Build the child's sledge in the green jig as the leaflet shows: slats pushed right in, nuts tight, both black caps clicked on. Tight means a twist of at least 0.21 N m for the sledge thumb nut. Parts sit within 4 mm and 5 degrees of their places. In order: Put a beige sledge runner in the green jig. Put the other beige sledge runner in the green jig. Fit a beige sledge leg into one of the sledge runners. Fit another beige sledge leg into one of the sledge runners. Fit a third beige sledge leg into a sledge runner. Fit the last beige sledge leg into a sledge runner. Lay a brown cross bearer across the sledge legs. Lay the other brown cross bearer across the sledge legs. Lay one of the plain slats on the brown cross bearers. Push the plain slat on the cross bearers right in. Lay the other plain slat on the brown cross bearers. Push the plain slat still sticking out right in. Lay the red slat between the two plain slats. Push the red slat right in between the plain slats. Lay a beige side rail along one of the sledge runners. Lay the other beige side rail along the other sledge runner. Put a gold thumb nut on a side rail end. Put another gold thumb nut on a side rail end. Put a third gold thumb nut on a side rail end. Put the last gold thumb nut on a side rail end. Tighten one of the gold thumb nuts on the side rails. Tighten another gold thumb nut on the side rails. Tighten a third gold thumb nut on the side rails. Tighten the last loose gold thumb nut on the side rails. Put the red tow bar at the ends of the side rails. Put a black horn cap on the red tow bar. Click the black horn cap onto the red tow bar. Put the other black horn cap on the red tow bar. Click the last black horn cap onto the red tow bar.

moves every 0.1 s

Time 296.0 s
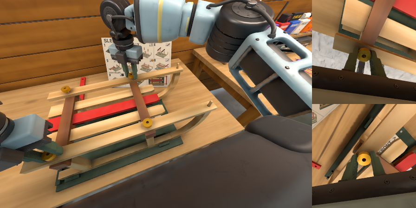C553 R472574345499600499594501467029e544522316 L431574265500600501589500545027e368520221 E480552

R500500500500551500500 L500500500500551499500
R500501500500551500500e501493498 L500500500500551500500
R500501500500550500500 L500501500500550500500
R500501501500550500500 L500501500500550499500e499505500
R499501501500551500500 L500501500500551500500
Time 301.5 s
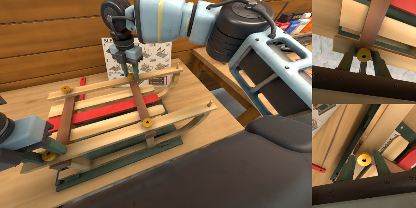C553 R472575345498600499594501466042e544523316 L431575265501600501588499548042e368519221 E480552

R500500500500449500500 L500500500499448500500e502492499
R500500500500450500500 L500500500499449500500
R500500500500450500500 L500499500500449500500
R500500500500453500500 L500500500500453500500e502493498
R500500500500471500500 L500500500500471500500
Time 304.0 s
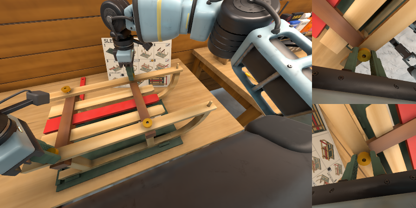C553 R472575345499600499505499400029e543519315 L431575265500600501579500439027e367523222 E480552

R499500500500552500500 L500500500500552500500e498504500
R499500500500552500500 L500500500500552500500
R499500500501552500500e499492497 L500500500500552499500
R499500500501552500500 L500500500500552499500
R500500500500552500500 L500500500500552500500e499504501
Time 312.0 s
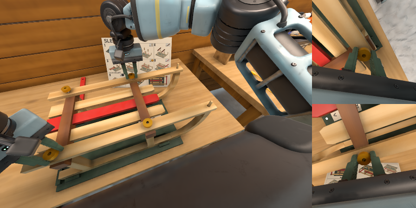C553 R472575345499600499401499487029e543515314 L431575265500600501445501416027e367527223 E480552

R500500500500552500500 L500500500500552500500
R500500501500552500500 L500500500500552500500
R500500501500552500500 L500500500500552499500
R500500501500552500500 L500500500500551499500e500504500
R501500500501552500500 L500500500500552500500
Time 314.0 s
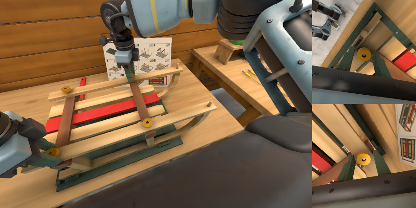C553 R472575345498600499501501600042e540507310 L431575265500600501425499566042e367533225 E480552

R500500500500453500500 L500500500500453500500e499495498
R500500500500449500500 L500500500500449500500
R500501500500448500500 L500499500500448500500
R500500500500448500500 L500500500500448500500e500495498
R500500500500448500500 L500500500500448500500
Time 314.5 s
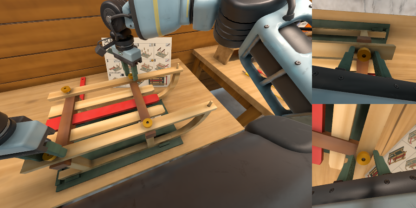C553 R472575345498600499418499557042e542512312 L431575265500600501403500474042e367529224 E480552

R501500500500448500500 L500499500500448500500e500495498
R500499500500448500500 L500499501500449500500
R500500500500448500500e501504502 L500500500500448500500e500493497
R499500500500449500500 L500500500500448500500
R500500500500449500500 L500500500500449500500
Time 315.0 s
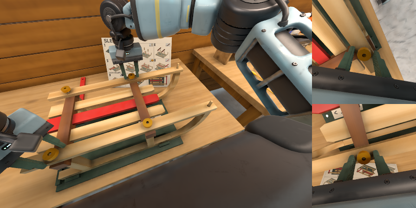C553 R472575345499600499407498462042e543515314 L431575265500600501469501405042e367527223 E480552

R500501500500448500500 L500501500500448500500e500495498
R500500500500448500500 L500500500500448500500
R500500500500448500500 L500499500500448500500
R500500500500448500500 L500500500500448500500e501493498
R500500500500448501500 L500500500500448500500
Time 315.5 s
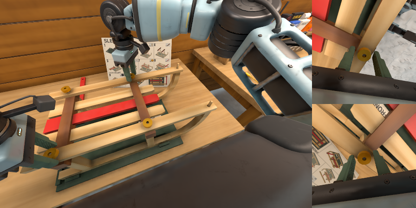C553 R472575345499600499482499402042e543519315 L431575265500600501563500422042e367524222 E480552

R500500500500449500500 L500500500500449500500
R500500500500449500500 L500500500500449500500e501494498
R499500500500448500500 L500500500500448500500
R500500500500448500500e501501500 L500499500500448500500
R500500500500448500500 L500500500500449500500
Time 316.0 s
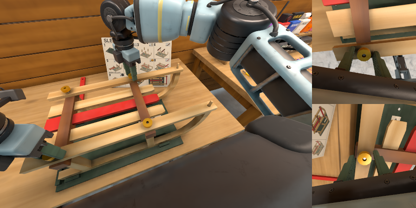C553 R472574345498600499572501430042e544521316 L431574265501600501600499509042e367521221 E480552

R500500500500448500500 L500500500500448500500e501493498
R500500500500448500500 L500500500499448500500
R500500500500448500500 L500500500499448500500
R500500500500448500500 L500500500500448500500e502494499
R500500500500449500500 L500500500500449500500
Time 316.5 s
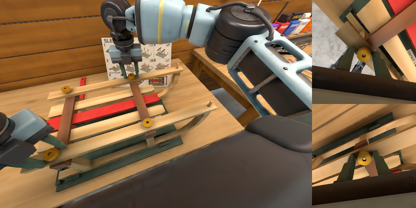C553 R472575345498600499597502522042e544524317 L431575265501600501547498588042e368518220 E480552

R501500500500449500500 L500500500500448500500e502492498
R501500500500460500500 L500500500500460500500
R500499500500480500500 L500499500500481500500
hold
L500500500
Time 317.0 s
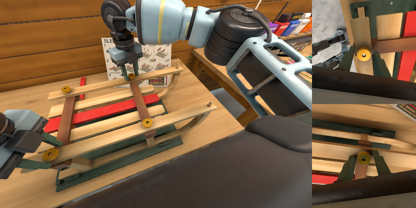C553 R472575345498600499577502564042e544525317 L431575265501600502502498600042e368516220 E480552

R500500500500501500460 L500500500499500500460
R500500500500501500460 L500500500499500500460
R500500500500500500461 L500500500500500500460
hold
hold
hold
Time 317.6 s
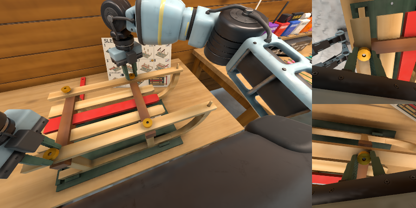C553 R472575345498600499577502564029e544525317 L431575265501600501502499600027e368516220 E480552

R500500500500512500500 L500500500500512500500
R500500500500533499500 L500500500501533500500
R500501500500547499500 L500500500501548500500e499505501
R500501500500552500500 L500501501501552500500
R500500500500552500500 L500500501501552500500
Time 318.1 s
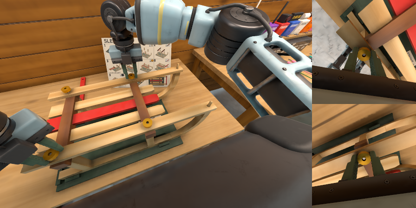C553 R472575345498600499599502516029e544525317 L431575265501600501552499585027e368518221 E480552

R500500500500552500500e500493498 L500500500501552500500e499506501
R500500500500552500500 L500500500501552500500
R500500500500552500500 L500500500500552499500e499504500
R500500500500551500500 L500500501500551499500
R500500500500552500500 L500500500500552499500
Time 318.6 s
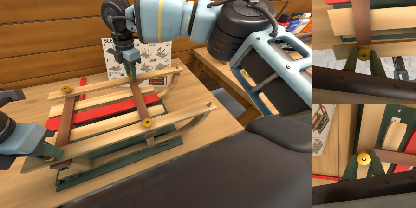C553 R472575345498600499560500420029e544522316 L431575265500600501600500493027e367521222 E480552

R500500500500552500500 L500500500501552499500e499504499
R499500500500552499500 L500500500500552499500
R499500500500552500500 L500500500500552499500
R499501500500552500500e498494498 L500500500500552499500
R500501501500552500500 L500500500500552500500e499505501
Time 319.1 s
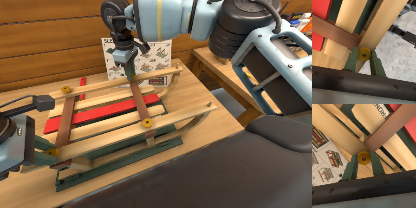C553 R472575345498600499465498406029e544519315 L431575265500600501548501412027e367524222 E480552

R500501500500551500500 L500500500500551500500
R500501500500552500500 L500500500500551500500e499505501
R500501501500552500500 L500500500500552499500
R500501501500552500500 L500500500500552499500e500503500
R500501501500552500500 L500500500500552500500
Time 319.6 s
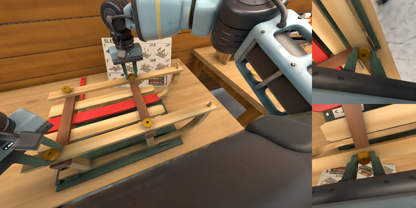C553 R472575345498600499403498477029e543516314 L431575265501600501454501411027e367527223 E480552

R500501501500552500500e498491496 L500500500500552500500
R500501501500552500500 L500500500500552500500
R500501501500552500500 L500500500500552500500e499505501
R500501500500552500500 L500500501500553500500
R500501500500552500500 L500500501500552500500e499504501
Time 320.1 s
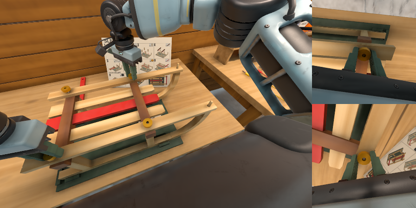C553 R472575345498600499428499569029e542511312 L431575265500600501400500491027e367530224 E480552

R500501501500552499500 L500500500500552500500
R500501501500552499500 L500500500500552500500e499504501
R501501500500552500500 L500500500500552499500
R501501500500540500500 L500500500500540499500
R500500501500519500500 L500500500500519500500
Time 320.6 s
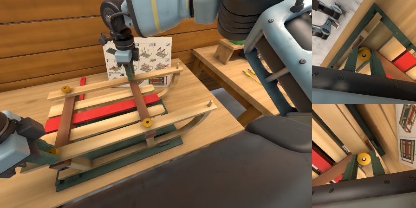C553 R472575344498600499506501600029e540508310 L431575265500600501428500570027e366533225 E480552

hold
hold
R501500500500500500513 L500500500500500500515
hold
R500500500
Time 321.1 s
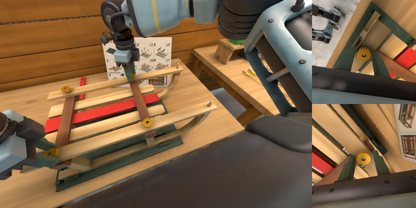C553 R472575345498600499516501599040e540507310 L431575265500600501436500577039e366533225 E480552

hold
R499500500500496500500 L500500500500496500500
R500500500500478500500 L500500500500478500500e499496498
R500500500500458500500 L500500500500458500500
R500500500500450500500 L500500500500450500500e500494499
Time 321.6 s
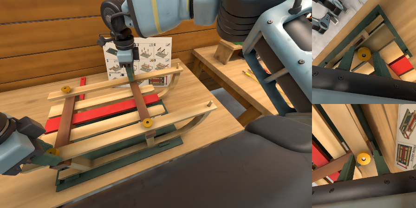C553 R472575345498600499483501598042e541509311 L431575265500600501414500551042e366532224 E480552

R500501500500449500500 L500500500500449500500
R500500500500448500500 L500500500500448500500e500495498
R500500500500448500500 L500501500500448500500
R500499500500448500500 L500500501500448500500e500494498
R500500500500448500500e501505502 L500500500500448500500
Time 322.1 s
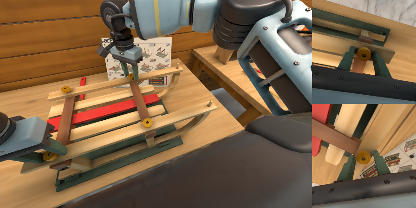C553 R472574345498600499408499539042e542514313 L431575265500600501410501456042e367529223 E480552

R500501500500448500500 L500499500500448500500
R500499500500448501500 L500499500500448500500
R500501500500449500500 L500500500500448500500e500495498
R500500500501449500500 L500500500500448500500
R500500500500448500500 L500500500500448500500
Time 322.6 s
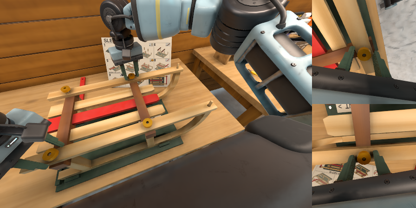C553 R472575345499600499412498453042e543517314 L431574265500600501478501402042e367526223 E480552

R500499500500448500500 L500500500500449500500e500494498
R500500500500448500500 L500500500500448500500
R500500500500448500500 L500500500500448500500
R500501500500448500500 L500500500500448500500e501493498
R500500500500448500500 L500500500500448500500
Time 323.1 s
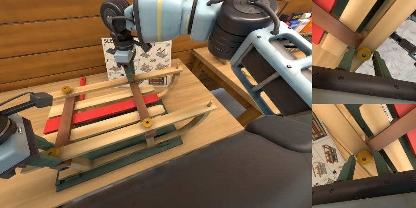C553 R472575345499600499501499400042e544521316 L431575265500600501576500436042e367523222 E480552

R500500500500448500500e501501500 L500500500500448500500
R500500500499449500500 L500500500500449500500
R499499500500448500500 L500499500500448500500e501493498
R499500500500448500500 L500500500500448500500
R501501500500448500500 L500500500500448500500
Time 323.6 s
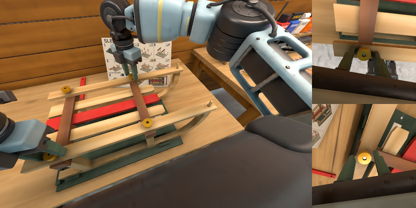C553 R472575345498600499584501446042e544522316 L431575265501600501596499529042e367520221 E480552

R500501500500448500500 L500500500499449500500e502493499
R500499500500448500500 L500500500500448500500
R500500500500449500500 L500500500500448500500
R500500500500448500500 L500500500500448500500e502493499
R500500500500451500500 L500500500499452500500
